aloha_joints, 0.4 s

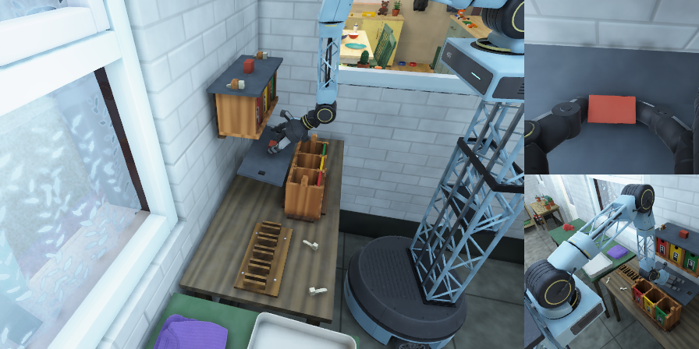R joints -1 72 -3 112 6 -50 93, 757 -51 231, 71 -12 -69, -15 -99 2, 42, tips 0 -34 175, 30 102 174, 0 31 177, -30 103 173. Torso joints 930. Base. Camera 675 1053 923, 9 -79 -61, -99 -12 0
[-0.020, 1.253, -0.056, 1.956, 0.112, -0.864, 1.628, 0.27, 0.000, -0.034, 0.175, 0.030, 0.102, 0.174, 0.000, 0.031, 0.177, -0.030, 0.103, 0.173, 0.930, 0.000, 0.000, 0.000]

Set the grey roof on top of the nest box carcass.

[-0.031, 1.120, -0.063, 2.168, 0.095, -0.858, 1.645, 0.17, 0.000, -0.005, 0.165, 0.030, 0.108, 0.169, 0.000, -0.011, 0.159, -0.030, 0.102, 0.174, 0.931, 0.000, 0.000, 0.000]
